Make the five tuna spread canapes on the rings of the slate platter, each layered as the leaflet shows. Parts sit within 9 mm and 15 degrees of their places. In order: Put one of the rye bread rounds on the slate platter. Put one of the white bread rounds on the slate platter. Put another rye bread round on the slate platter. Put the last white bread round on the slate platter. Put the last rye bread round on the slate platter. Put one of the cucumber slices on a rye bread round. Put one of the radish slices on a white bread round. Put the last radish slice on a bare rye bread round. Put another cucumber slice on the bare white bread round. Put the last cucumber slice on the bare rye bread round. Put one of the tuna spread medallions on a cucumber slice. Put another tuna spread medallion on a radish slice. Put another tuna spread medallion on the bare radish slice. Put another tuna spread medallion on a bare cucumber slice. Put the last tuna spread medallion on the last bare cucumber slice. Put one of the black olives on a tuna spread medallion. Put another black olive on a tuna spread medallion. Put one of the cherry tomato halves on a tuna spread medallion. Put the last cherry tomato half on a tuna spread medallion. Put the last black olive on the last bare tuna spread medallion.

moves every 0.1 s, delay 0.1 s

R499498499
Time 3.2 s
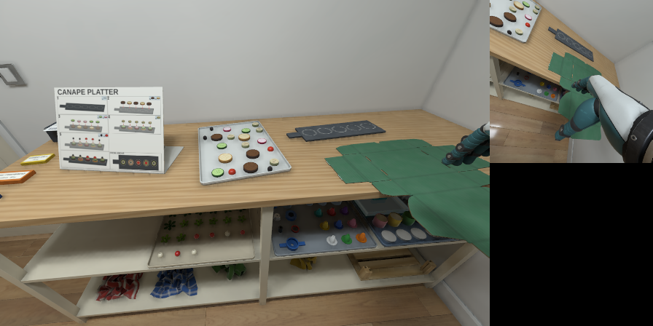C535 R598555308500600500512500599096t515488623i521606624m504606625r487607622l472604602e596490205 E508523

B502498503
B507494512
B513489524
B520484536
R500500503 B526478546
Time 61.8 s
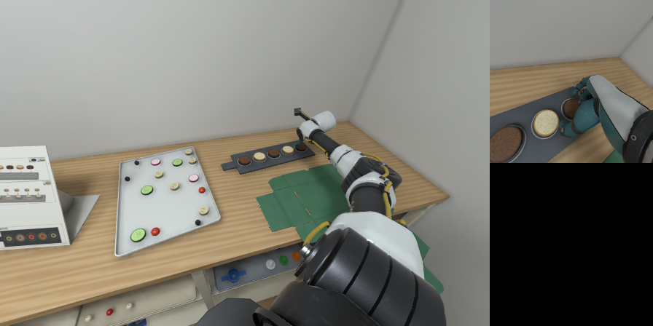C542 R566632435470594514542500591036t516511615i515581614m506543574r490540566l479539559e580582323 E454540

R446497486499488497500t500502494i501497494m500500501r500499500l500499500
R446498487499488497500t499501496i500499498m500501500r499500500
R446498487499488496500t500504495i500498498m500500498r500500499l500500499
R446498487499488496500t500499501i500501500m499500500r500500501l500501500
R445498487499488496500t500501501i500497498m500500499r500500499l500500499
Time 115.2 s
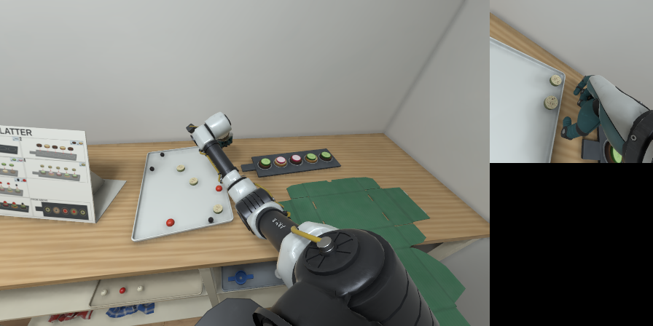C542 R475635412500600500494500600035t515513610i516581611m506544574r490540566l479539559e512610319 E454540

R491507496
hold
R501499499
hold
R500499499t501505497i501495497
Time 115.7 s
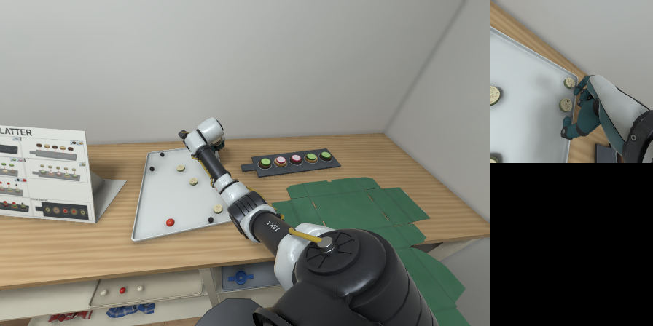C542 R472638411500600500491500600035t515513610i516581611m506544574r490540566l479540559e511610318 E454540

R500506501
R501515503t501505498i501495498
R501519503t501505499i500496499
R501517501t500505500i500495500
R500511500t500504500i500495500
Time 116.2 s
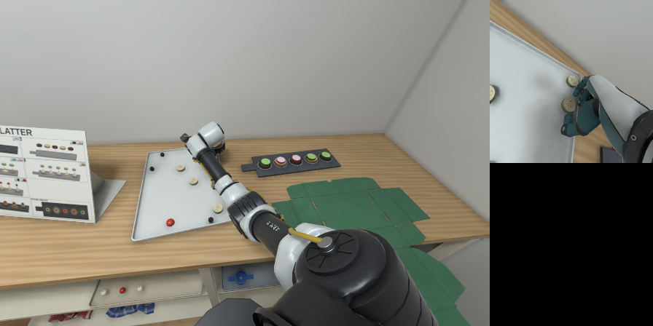C542 R472645412500600499491501600024t516520607i516574608m506544574r490540566l479540559e511611317 E454540

R500505499i500495500
Ri501495500
Rt501501499i501495500
Rt500499499i500499500
Rt500503499i500499499m500500499r500501499l500500499
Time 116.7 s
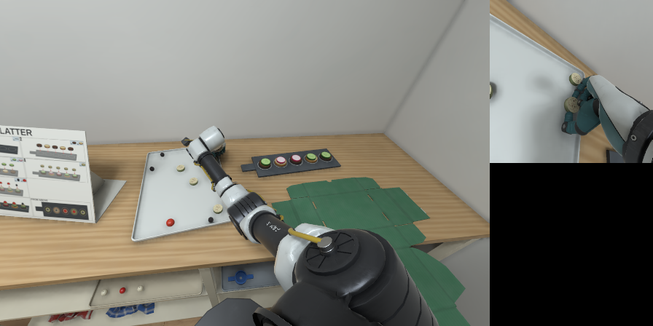C542 R472648413500600500491500600019t517522607i517568608m506544574r490540566l479539559e511611317 E454540

Rt500505499i500497499m500500497r500500497l501500497
hold
Rt501505499i501495499m500500497r500500497
Ri501494499m500500497r500500497l500500498
Rm500500497l500500498
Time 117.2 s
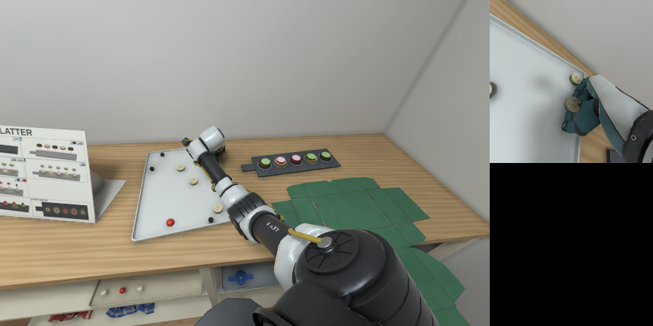C542 R472648413500600500491500600017t517524606i517568607m506544570r490540563l479540556e511611317 E454540

R500497499m500500497r500500497l500500498
R500489498t500505498m500500497r500500497l500501498
R503479498
R516469497501503500500i501494498m500500497r500501498l500501498
R532467494500507500500
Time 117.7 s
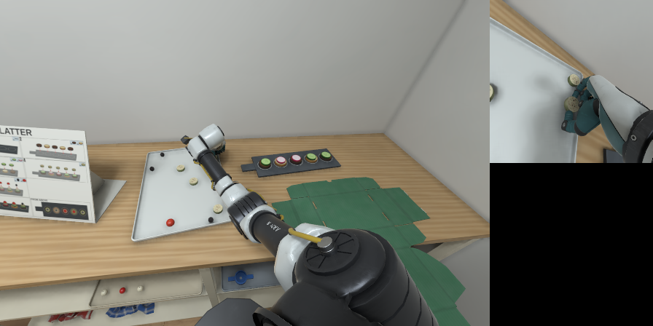C542 R473643412500600500492500600017t517524607i517568608m506544566r490540559l479541553e513611318 E454540

R545474492500511500500
R552483491500513500500m500501498r499501499l500501499
R555492490500513500500
R556496490499513500500
R556498490499514500500r500501499l500500499
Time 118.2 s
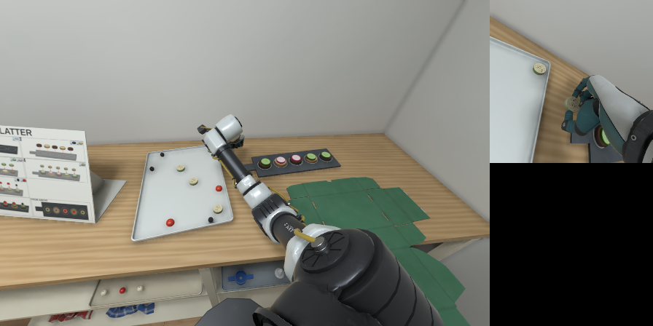C542 R495634409500600501510499600017t517525607i517568608m506545563r490541557l478542552e530614319 E454540

R556498490500514500500
R555500490500513500500
R552501490499512500500
R538506493499509500500
R525511495500506499500
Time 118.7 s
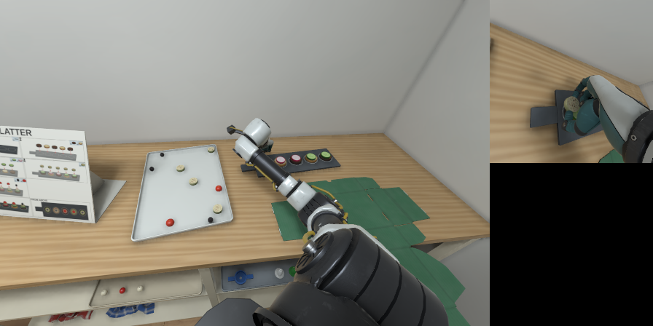C542 R525635405500600500535500594017t517525607i517568608m506545563r490542556l478542551e565606318 E454540

R512513497500503499500
R503510498
R500506499
R499501499
hold
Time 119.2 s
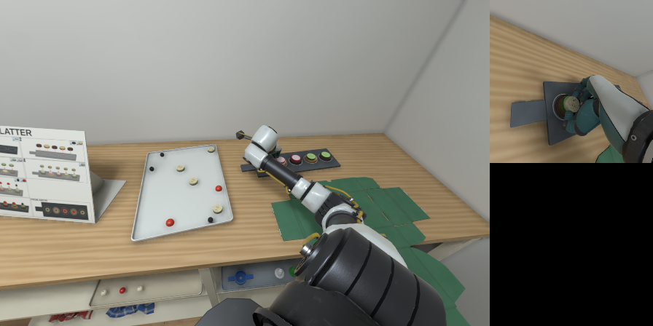C542 R530640404500600500539500592017t517525607i517568608m506545563r490542556l478542551e568607316 E454540

hold
hold
hold
R500498500
R500499501
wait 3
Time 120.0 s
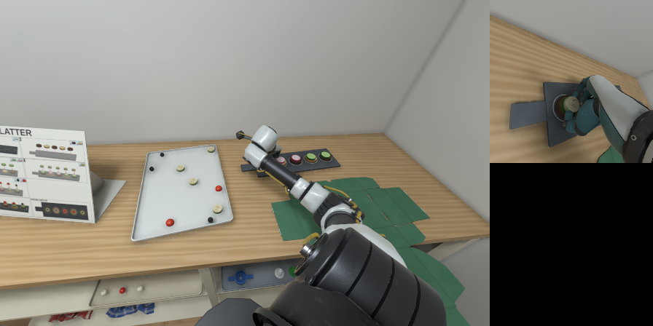C542 R530640405500600500538500592017t517525607i517568608m506545563r490542556l478542551e567607316 E454540

Rt499502500i500497499
R500499499t500499500i500499500
Rt500498500i500502500
R500498499t500496500i500504500
R500490499t499495500i499507500m500499503r500499502l500499501
R500480499t499495500i499507500m500499507r500497503l501497503
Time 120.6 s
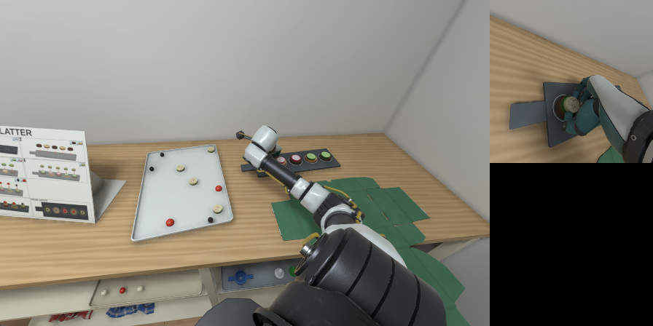C542 R530640405500600500538500592022t517521607i517571608m506545563r490542556l478542551e568606317 E454540

R500474499t499499500i499503500m500499508r500499506l501498505
R500476498m500500506r500499504
R499484499m500500505r500500503
R499493499r500500502l500501503
Rr500500502
